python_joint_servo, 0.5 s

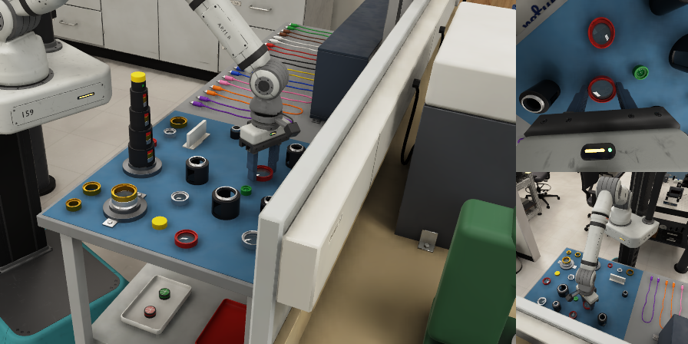R joints -25 56 80 0 44 29, 638 269 22, 0 0 -100, -7 -100 0, 51. Torso joints 544. Base. Camera 1400 -607 732, -56 64 -52, 72 69 6
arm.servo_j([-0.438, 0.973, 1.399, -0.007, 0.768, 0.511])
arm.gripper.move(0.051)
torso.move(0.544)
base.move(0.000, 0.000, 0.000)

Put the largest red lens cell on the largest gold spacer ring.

arm.servo_j([-0.327, 0.782, 1.657, -0.007, 0.702, 0.401])
arm.gripper.move(0.040)
